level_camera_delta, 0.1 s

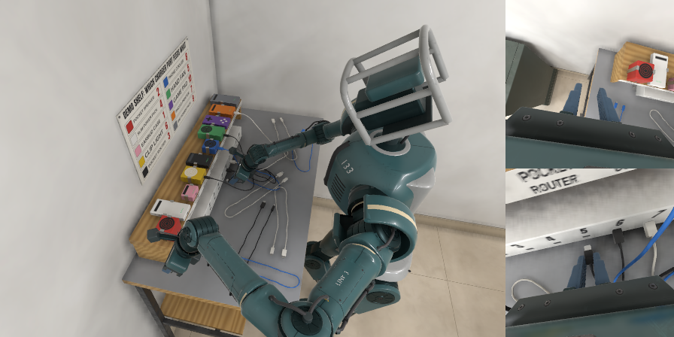R -94 1030 959, -52 84 15, 23 -3 97, 15. L -224 781 431, -50 86 12, 22 0 97, 30. Base. Camera 1060, -1 71 71, 100 1 0

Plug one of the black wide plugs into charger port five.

R491497505498499502485 B500500500
